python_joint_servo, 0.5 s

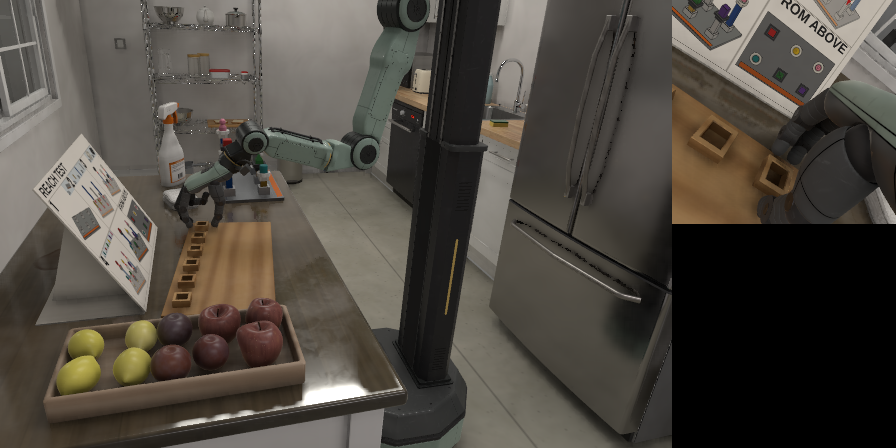R joints -17 11 96 -15 -69 22, 654 139 948, 7 -1 -100, 99 -9 7, 46, tips 19 22 149, 30 86 151, 8 88 150, -13 49 80. Torso joints 780. Base. Camera 609 1398 1462, -23 -89 -39, -97 23 4
arm.servo_j([-0.296, 0.199, 1.674, -0.269, -1.211, 0.392])
arm.gripper.move(0.046)
arm.move_thumb(0.019, 0.022, 0.149)
arm.move_index(0.030, 0.086, 0.151)
arm.move_middle(0.008, 0.088, 0.150)
arm.move_ring(-0.013, 0.049, 0.080)
torso.move(0.780)
base.move(0.000, 0.000, 0.000)

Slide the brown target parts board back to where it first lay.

arm.servo_j([-0.297, 0.193, 1.661, -0.272, -1.184, 0.401])
arm.gripper.move(0.020)
arm.move_thumb(0.019, 0.030, 0.149)
arm.move_index(0.031, 0.079, 0.150)
arm.move_middle(0.008, 0.076, 0.150)
arm.move_ring(-0.013, 0.049, 0.079)
